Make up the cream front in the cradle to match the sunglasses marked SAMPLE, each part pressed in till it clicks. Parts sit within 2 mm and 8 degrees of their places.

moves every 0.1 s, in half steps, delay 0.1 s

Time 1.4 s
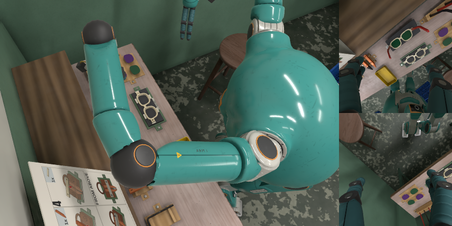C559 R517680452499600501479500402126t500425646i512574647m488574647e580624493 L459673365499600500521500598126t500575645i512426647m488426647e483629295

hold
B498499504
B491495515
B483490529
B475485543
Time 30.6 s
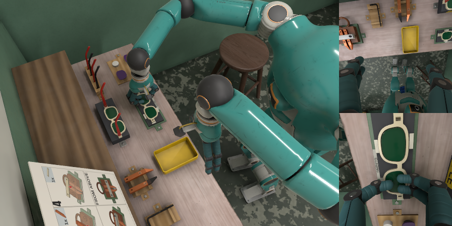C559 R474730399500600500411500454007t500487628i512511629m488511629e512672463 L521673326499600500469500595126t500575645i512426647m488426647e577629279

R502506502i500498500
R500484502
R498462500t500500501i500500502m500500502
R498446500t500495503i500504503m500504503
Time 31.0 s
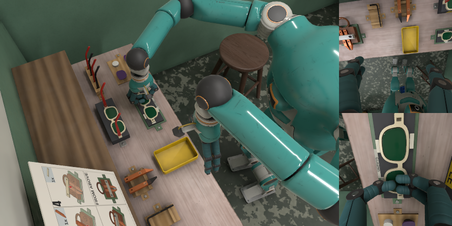C559 R474728399501600501411501454000t500492626i512509628m488508628e511671463 L521673326499600500469500595126t500575645i512426647m488426647e577629278

R498452498
R498466500
R500482500
R500494500
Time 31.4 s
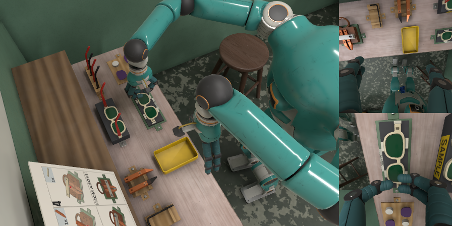C559 R474720399501600501411501454007t500487629i512512631m488512631e511667462 L521673326499600500469500595126t500575645i512426647m488426647e577629279

hold
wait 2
Rt500493507i500507506m500507506
Rt500474517i500526516m500526516
Rt500453518i500542517m500542517
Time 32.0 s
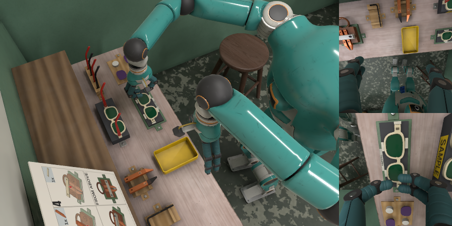C559 R474719399501600501411501454011t500486631i512513632m488513632e511667462 L521673326499600500469500595126t500575645i512426647m488426647e577629279

Rt500450510i500549510m500549510
Rt500464501
Rt500480496i500523497m500523497
hold
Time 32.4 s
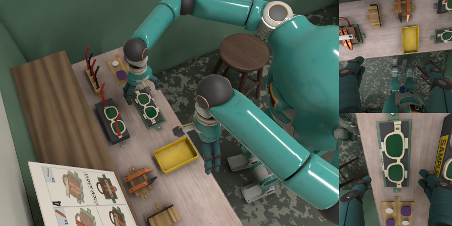C559 R474719399501600501411501454103t500438649i512559650m488559649e511667462 L521673326499600500469500595126t500575645i512426647m488426647e577629279

hold
R496500504494504504500t500504500i500497500m500497500
R493500508488510505500t500513500i500488500m500488500
R491498513483514507500t500513500m500488500
